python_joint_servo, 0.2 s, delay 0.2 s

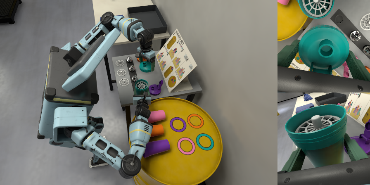R joints 98 48 -84 119 -69 14 -37, 468 0 138, 19 96 -21, 98 -19 0, 74. L joints 150 24 -100 86 -61 89 90, 520 86 272, 6 -11 -99, -49 86 -12, 95. Torso joints 398. Base. Camera 289 -697 1078, 13 58 -80, 98 -21 1
right.servo_j([1.715, 0.837, -1.458, 2.077, -1.201, 0.247, -0.653])
right.gripper.move(0.074)
left.servo_j([2.610, 0.420, -1.750, 1.500, -1.065, 1.548, 1.576])
left.gripper.move(0.095)
torso.move(0.398)
base.move(0.000, 0.000, 0.000)

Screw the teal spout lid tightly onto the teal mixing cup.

right.gripper.move(0.064)
left.servo_j([2.731, 0.250, -1.835, 1.620, -1.036, 1.371, 2.489])
left.gripper.move(0.086)
